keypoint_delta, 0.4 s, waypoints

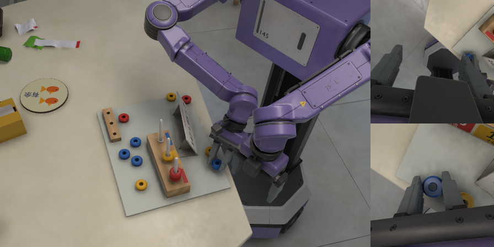R 155 1059 728, -28 87 -42, -83 0 56, 32. L 206 833 525, 0 100 0, -71 0 70, 94. Base. Camera 1098, 4 77 64, 100 -6 0

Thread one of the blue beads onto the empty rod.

R465420513475501519528501482 L500500500 B500500500
